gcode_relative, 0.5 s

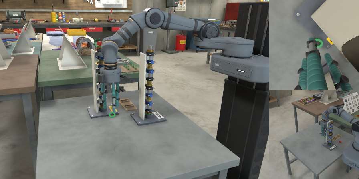R 613 -251 64, -1 0 -100, -16 -99 0, 56. Base. Camera 1031 709 529, -47 -82 -34, -87 49 1

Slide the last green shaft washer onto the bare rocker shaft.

G91 G1 X-2.6 Y1.2 Z-34.6 A-0.4 B-0.3 C-0.1 S52.9
